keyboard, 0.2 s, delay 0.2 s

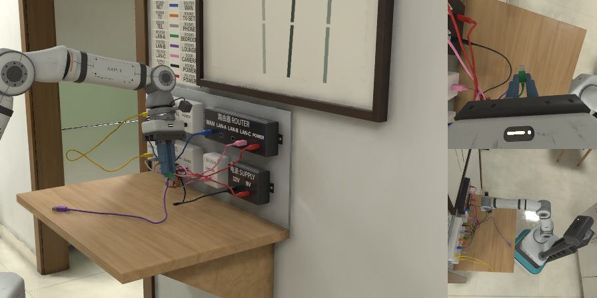R -139 425 1576, 11 95 -28, -61 -16 -78, 14. Base. Camera 564, 0 23 97, 100 0 0

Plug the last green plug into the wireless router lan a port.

> d12 r19 w9 i1 q14 l4 x14
